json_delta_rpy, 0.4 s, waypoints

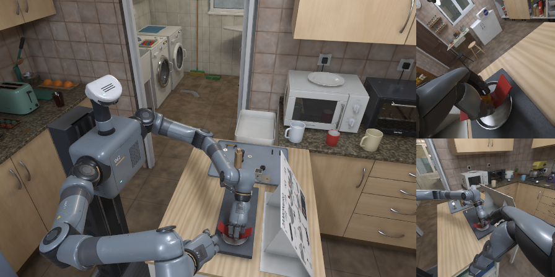R 545 -321 298, -49 43 -76, 66 75 0, 96, tips 17 -13 122, 29 106 123, 6 107 125, -18 107 121. L 617 -53 56, 0 1 -100, -13 99 1, 26, tips 17 -25 124, 25 -67 124, 6 -68 124, -13 -40 65. Base. Camera 755 -775 1005, -27 78 -56, 95 33 0

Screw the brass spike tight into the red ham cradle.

{"right": {"position": {"x": -0.5, "y": 0.3, "z": 0.4}, "rotation": {"roll": -0.1, "pitch": -0.1, "yaw": 0.0}, "thumb": {"thumb_x": -0.1, "thumb_y": 0.1, "thumb_z": 0.0}, "index": {"index_x": 0.0, "index_y": -0.1, "index_z": 0.0}, "middle": {"middle_x": 0.0, "middle_y": -0.1, "middle_z": 0.0}, "ring": {"ring_x": 0.0, "ring_y": -0.1, "ring_z": 0.0}}, "left": {"position": {"x": -1.0, "y": -1.5, "z": 0.2}, "rotation": {"roll": -0.4, "pitch": 0.0, "yaw": 32.6}, "grip": 0.19, "thumb": {"thumb_x": -1.0, "thumb_y": -5.0, "thumb_z": -1.0}, "index": {"index_x": 0.0, "index_y": 1.6, "index_z": 0.0}, "middle": {"middle_x": 0.0, "middle_y": 4.0, "middle_z": 0.0}, "ring": {"ring_x": 0.0, "ring_y": 0.0, "ring_z": 2.0}}}
